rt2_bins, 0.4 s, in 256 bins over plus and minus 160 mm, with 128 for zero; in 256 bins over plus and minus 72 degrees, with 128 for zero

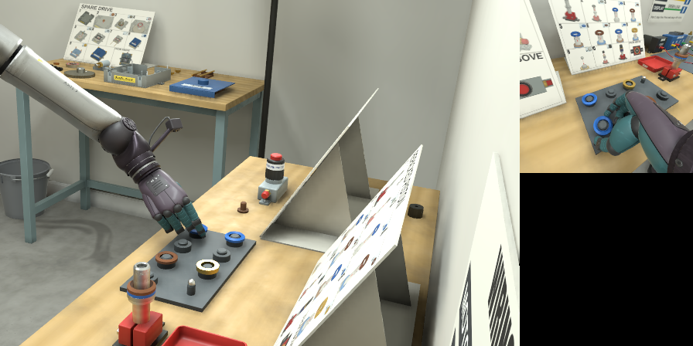R 631 -116 28, 52 -19 -83, -32 -95 1, 28, tips 15 16 125, 15 73 126, 6 43 74, -10 40 66, -21 39 60. Base. Camera -58 -939 536, 68 65 -34, 71 -70 8

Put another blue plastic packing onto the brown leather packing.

0 128 128 128 128 128 128 237 129 137 127 129 119 126 128 128 125 128 128 126 128 128 126 128 128 128
